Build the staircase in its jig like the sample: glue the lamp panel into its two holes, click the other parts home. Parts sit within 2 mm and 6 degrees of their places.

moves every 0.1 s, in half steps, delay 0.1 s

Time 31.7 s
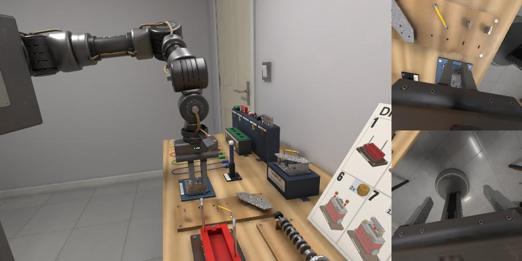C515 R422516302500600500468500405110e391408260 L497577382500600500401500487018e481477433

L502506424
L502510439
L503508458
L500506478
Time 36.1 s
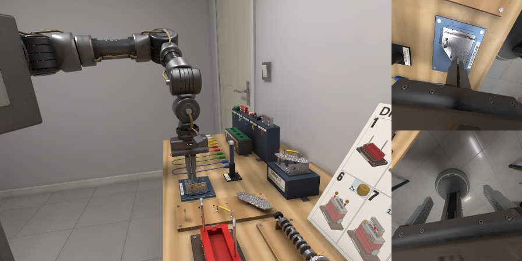C515 R421516302500600500468500405110e391408260 L492582410500600500401500487002e475479458

L499512498
L500514500
L500514500
L500518500
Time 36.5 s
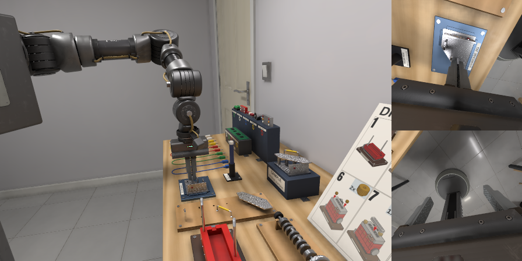C515 R421516302500600500468500405110e391408260 L492583410501600500401501487002e475480457

L500518500
hold
hold
L500506500
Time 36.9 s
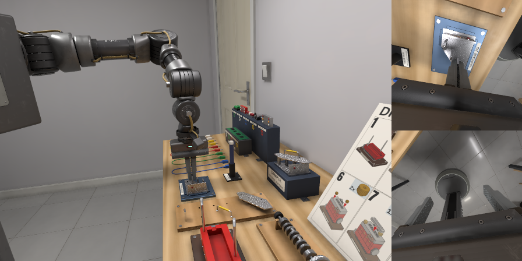C515 R421516302500600500468500405110e391408260 L492583410501600500401501487002e475480457

L500496500
L500494500
L498494501498500501500
L498502501
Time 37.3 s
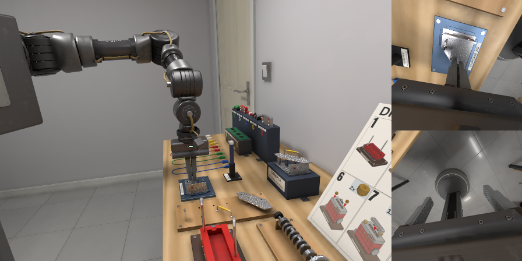C515 R422516302500600500468500405110e391408260 L492583410500600500401500487002e475480457

L498510501
L501514502
L500518500
hold
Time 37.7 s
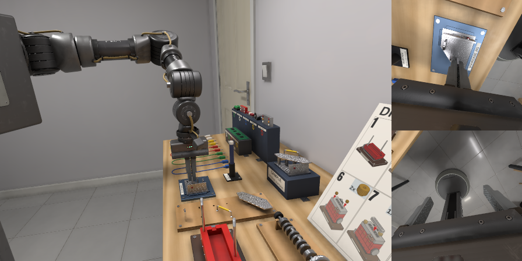C515 R421516302500600500468500405110e391408260 L492584410500600499401500487002e475480458

hold
hold
hold
L501506502
L501502502500500500516
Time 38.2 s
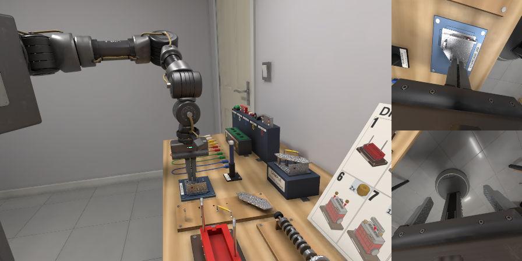C515 R421516302500600500468500405110e391408260 L492584410500600500401500487002e475480457

L500500500
L500500500
hold
L498494501
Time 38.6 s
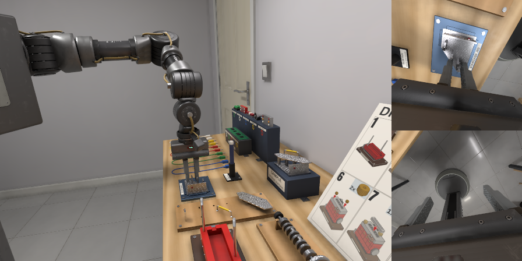C515 R422516302500600500468500405110e391408260 L492584410500600500401500487018e475480457

L498476501
L500458496
L499464470e507470480
L494478442
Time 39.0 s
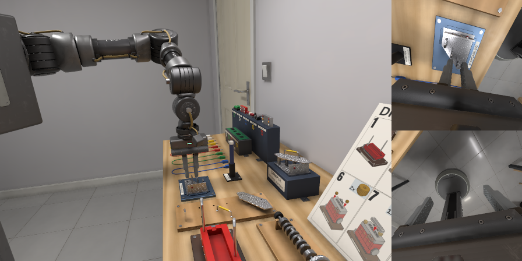C515 R422516302500600500468500405110e391408260 L492579409500600500401500487018e475476457

L492490415
L490494399
L491498390
L490500392
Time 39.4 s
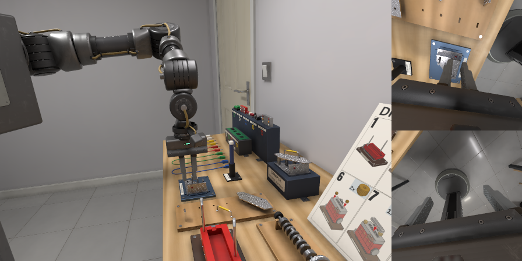C515 R421516302500600500468500405110e391408260 L490576391500600500401500487018e480476440

L489506401
L490508414
L494508431
L495508450
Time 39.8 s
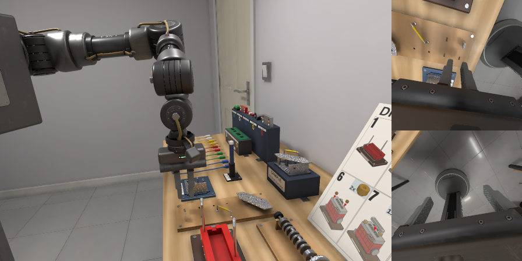C515 R421516302500600500468500405110e391408260 L488578372500600500401500487018e481479423

L497506475
L499502492
hold
hold
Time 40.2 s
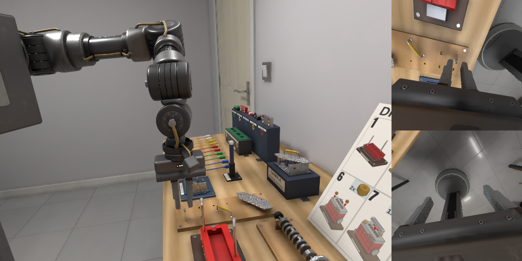C515 R421516302500600500468500405110e391408260 L488579367500600500401500487018e481479420

L500500500
L500510500
L500526500
L500534500
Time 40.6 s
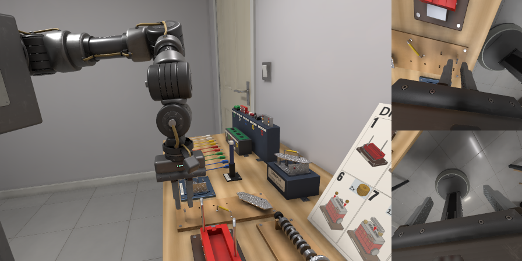C515 R421516302500600500468500405110e391408260 L488580367500600500401500487018e481481419

L501526502
L501514502
Le499496498
hold
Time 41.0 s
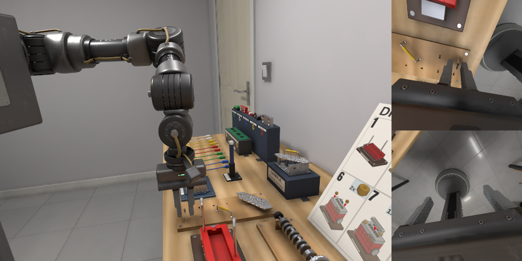C515 R422516302500600500468500405110e391408260 L488585367500600500401500487018e481483419

hold
L499500498500500500482
hold
L500502500
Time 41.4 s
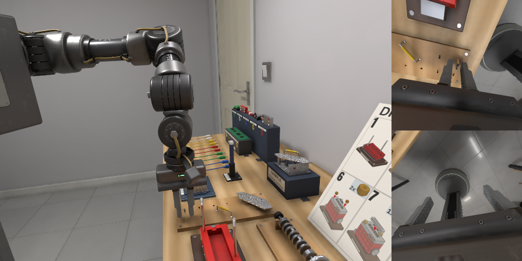C515 R421516302500600500468500405110e391408260 L488585367500600500401500487018e481483418

hold
hold
hold
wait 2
L500488500
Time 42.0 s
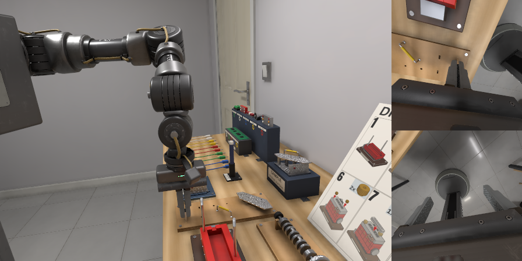C515 R421516302500600500468500405110e391408260 L488585367500600500401500487002e481483418

L500474504
L499462520
L497462542
L499462567
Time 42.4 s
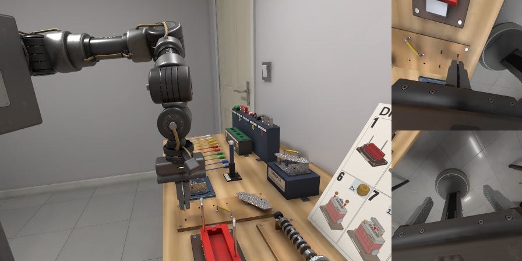C515 R421516302500600500468500405110e391408260 L488578371500600500401500487002e481478424

L500466586
L501476594
L500490597
L498498600
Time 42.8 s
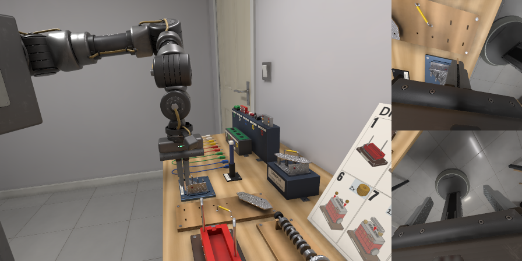C515 R421516302500600500468500405110e391408260 L488573389500600499401500487002e479474442

L498500600e476490585
L499502591e473494579
L499506580e474498566
L498514559e480510549
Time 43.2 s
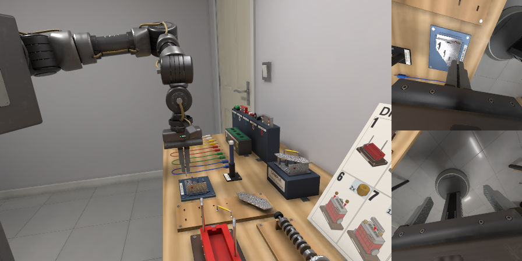C515 R421516302500600500468500405110e391408260 L487574408500600499401500487002e474474459

L500522539
L500536517
L501542504
L500530500
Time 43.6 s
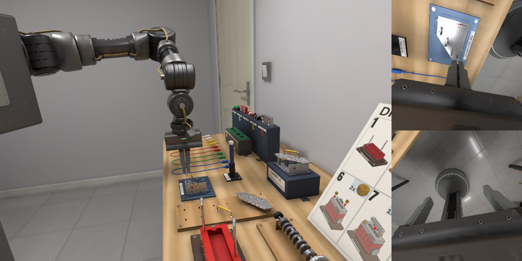C515 R421516302500600500468500405110e391408260 L487581413500600500401500487002e473478462

hold
hold
hold
hold
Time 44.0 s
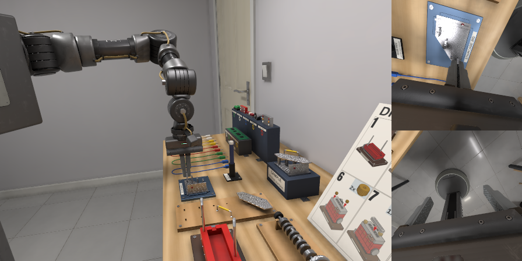C515 R421516302500600500468500405110e391408260 L487582414500600500401500487002e473479462

L501502497
L501506497
L499510498
L499512498
L500514500
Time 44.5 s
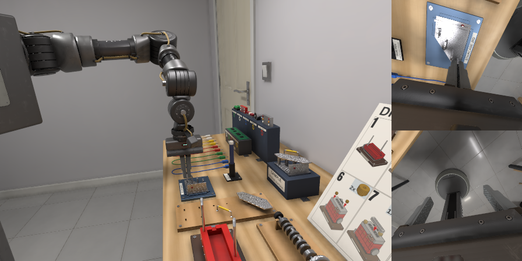C515 R421516302500600500468500405110e391408260 L487583413500600500401500487002e473480462

L500518500
hold
L500518500501500502500
hold
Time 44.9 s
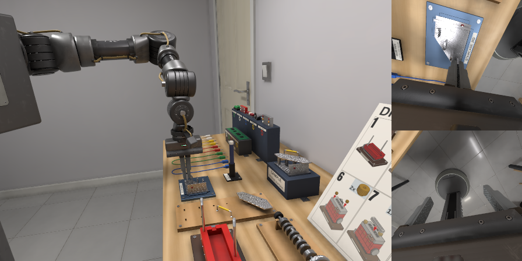C515 R421516302501600500468500405110e391408260 L487583413501600500401501487002e473480462

hold
L500506500
L500496500
L500494500
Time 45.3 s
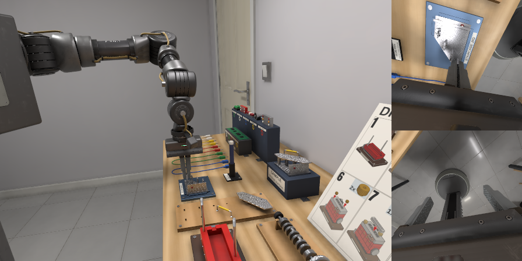C515 R421516302500600500468500405110e391408260 L487583413500600500401500487002e473480462

L500494500
L498504501
L500510500
L500514500
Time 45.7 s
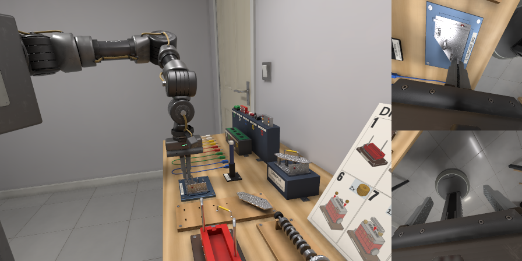C515 R421516302500600500468500405110e391408260 L487584413500600500401500487002e473480462

L500514500
L500512500
hold
hold
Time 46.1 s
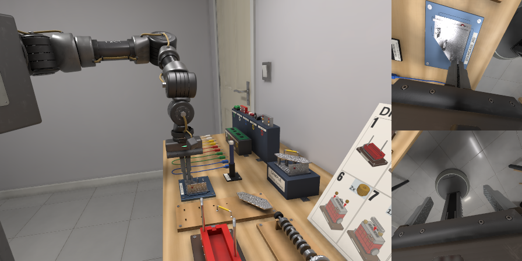C515 R421516302500600500468500405110e391408260 L487584413500600500401500487002e473480462

hold
L500506500
L500500500500500500516
hold
hold
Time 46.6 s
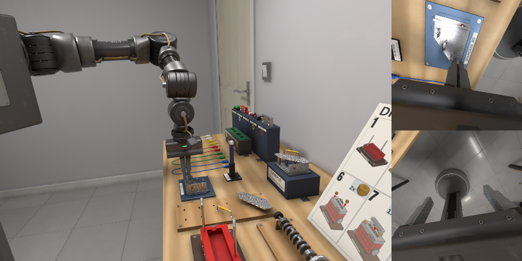C515 R422516302500600500468500405110e391408260 L487584413500600500401500487008e473480462

hold
L500494500
L500476500
L503458497500498500534
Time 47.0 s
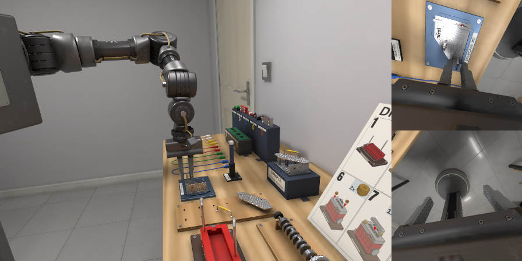C515 R421516302500600500468500405110e391408260 L487582413500600500401500487018e473479462

L522462480500492500500
L544480463501482502500e518484454
L568492443501474502500
L583496433500466500500
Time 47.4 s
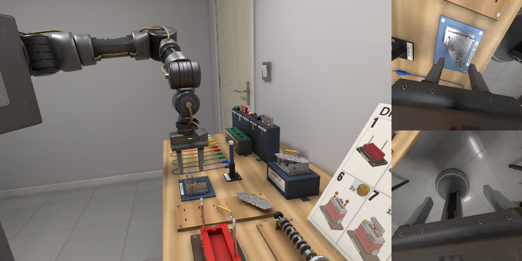C515 R421516302500600500468500405110e391408260 L496577407500600500403500476052e476476454

L587498427500462500500
L586498429500460500500
L584500430501460497500
L584502430501460497500
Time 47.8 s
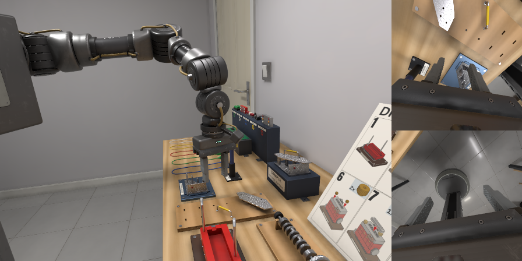C515 R421516302500600500468500405110e391408260 L514577392499600500414499450052e481479435

L579506434499464498500
L570510442500468500500
L556512456502474499500
L539508469501480497500
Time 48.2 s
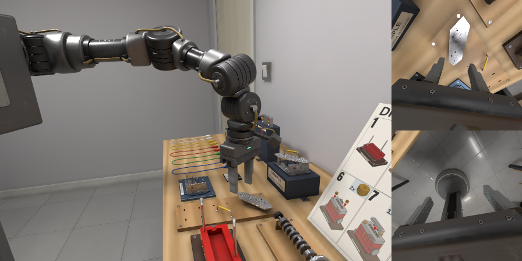C515 R422516302500600500468500405110e391408260 L528578380499600500428499431052e481485411

L520504486
L507500495499496498500
hold
L501502502
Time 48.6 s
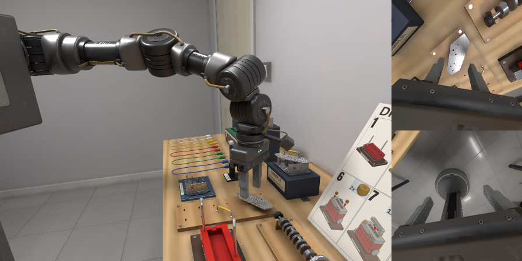C515 R421516302500600500468500405110e391408260 L531579378500600500431500427052e480487406

hold
hold
L500520500
L501538502
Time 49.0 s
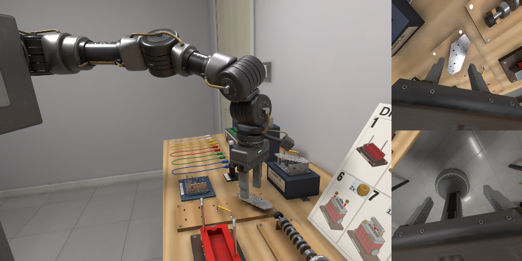C515 R421516302500600500468500405110e391408260 L531580378500600500431500427052e480488406

L501538502
L501522502500500500460
L499510498500500500460
L500504500502500499460
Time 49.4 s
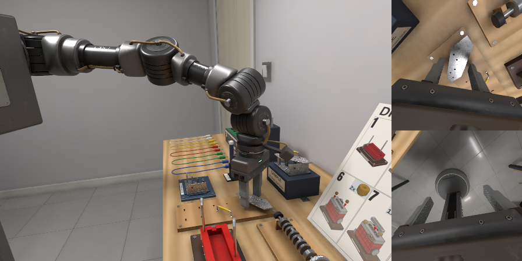C515 R422516302500600500468500405110e391408260 L531586378499600500431500428048e479493403

L500500500502500499460
L500500500500500500465
hold
hold
hold
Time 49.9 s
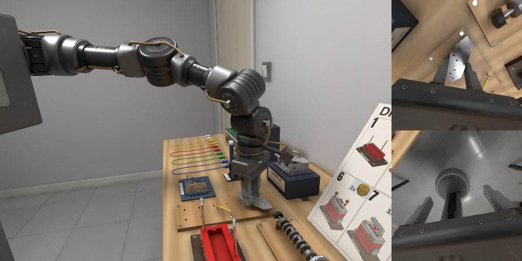C515 R421516302500600500468500405110e391408260 L531586378500600500431500428034e479493403

hold
L500484500
L497470503
L481466516
L458472530
